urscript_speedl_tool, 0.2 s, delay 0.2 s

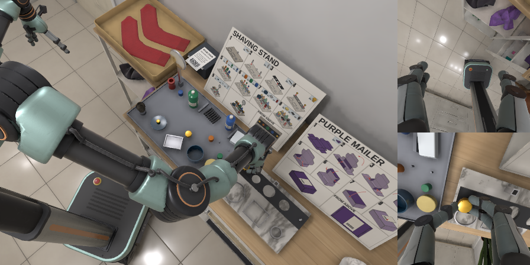R 163 931 294, 0 100 0, 90 0 -43, 17, tips 0 -17 145, 12 17 146, -12 17 146. L -600 843 768, 0 100 0, 95 0 -33, 126, tips 0 75 145, 12 -74 147, -12 -74 147. Base. Camera 1032, 0 91 41, 100 0 0

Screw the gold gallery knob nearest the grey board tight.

speedl(in_tool([0.005, -0.003, 0.000, -0.01, -0.02, 2.12]), a=5) # right
rq_move(250) # right
set_thumb([0.000, 0.000, 0.000]) # right
set_index([0.000, 0.000, 0.000]) # right
set_middle([0.000, 0.000, 0.000]) # right
speedl(in_tool([0.000, 0.000, 0.000, 0.00, 0.00, 0.00]), a=5) # left
rq_move(0) # left
set_thumb([0.000, 0.000, 0.000]) # left
set_index([0.000, 0.000, 0.000]) # left
set_middle([0.000, 0.000, 0.000]) # left
set_base([0.000, 0.000, 0.00])
